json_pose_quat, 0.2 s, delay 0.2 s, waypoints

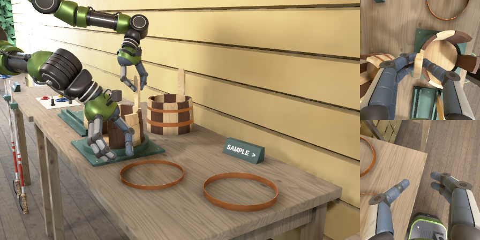R 288 -626 171, 10 -58 -81, -94 -31 10, 43, tips 0 -31 145, 12 30 147, -12 30 147. L 565 -155 223, 7 -34 -94, -100 -2 -7, 4, tips 0 10 144, 12 -11 146, -12 -11 146. Base. Camera -29 -1391 481, 52 81 -27, 84 -54 0
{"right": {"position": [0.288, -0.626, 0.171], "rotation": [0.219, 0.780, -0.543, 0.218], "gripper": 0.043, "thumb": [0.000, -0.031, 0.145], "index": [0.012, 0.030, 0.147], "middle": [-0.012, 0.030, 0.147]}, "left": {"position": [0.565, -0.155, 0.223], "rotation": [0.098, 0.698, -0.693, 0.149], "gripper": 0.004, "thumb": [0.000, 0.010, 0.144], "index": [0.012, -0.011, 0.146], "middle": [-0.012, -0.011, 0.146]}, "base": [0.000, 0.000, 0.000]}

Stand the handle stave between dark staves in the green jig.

{"right": {"position": [0.289, -0.625, 0.171], "rotation": [0.219, 0.782, -0.542, 0.217], "index": [0.012, 0.029, 0.147], "middle": [-0.012, 0.031, 0.147]}, "left": {"position": [0.565, -0.155, 0.222], "rotation": [0.098, 0.699, -0.693, 0.148], "gripper": 0.023, "thumb": [0.000, 0.024, 0.145], "index": [0.012, -0.024, 0.146], "middle": [-0.012, -0.024, 0.146]}, "base": [0.000, 0.001, 0.000]}
